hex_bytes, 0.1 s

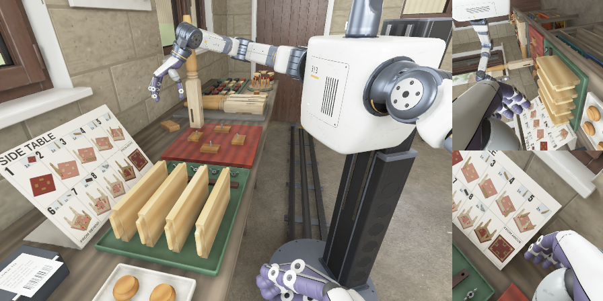R -217 235 862, 7 99 -14, -99 6 -8, 73, tips 15 3 124, 21 89 126, 4 91 125, -12 91 122, -28 95 107. L 29 263 109, -77 53 36, -38 7 -92, 73, tips 15 -3 125, 21 -91 126, 4 -91 126, -12 -91 122, -27 -91 109. Base. Camera 1284, -2 47 88, 100 3 0

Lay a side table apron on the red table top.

8237EE84283E8958A776C8008317FF8007D78008007D58008007D48007FB7DF8028008008008008008003EC800800800800800800800800800800800800800800800800800800
